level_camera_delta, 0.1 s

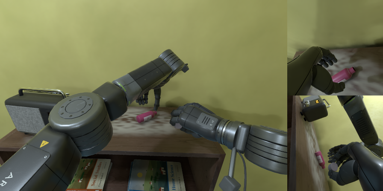R 112 277 365, -18 64 75, -78 -55 29, 16, tips 15 31 124, 21 63 125, 4 61 126, -12 56 122, -28 58 109. L 27 294 536, -3 100 -2, 58 0 -82, 56, tips 15 -12 125, 21 -83 126, 4 -83 126, -12 -83 122, -27 -85 109. Camera 366, 0 42 91, 100 0 0

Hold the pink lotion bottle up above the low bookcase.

R498500500500500500485t500513496i499493498m500495498r500500500l500500500 L499500500500500500499t500500500i500500500m500500500r500500500
